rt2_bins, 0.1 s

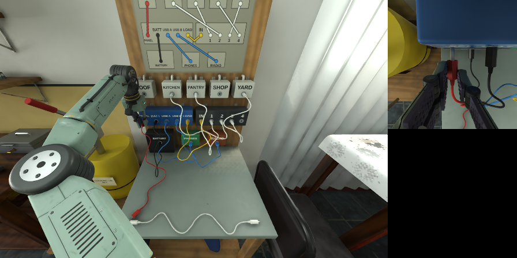R 817 261 249, 23 0 -97, 0 -100 0, 14. Base. Head 0 33. Camera 245 0 578, 84 0 -54, 0 -100 0

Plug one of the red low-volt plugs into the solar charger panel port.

0 130 128 128 128 128 128 255 128 128 128 128 128
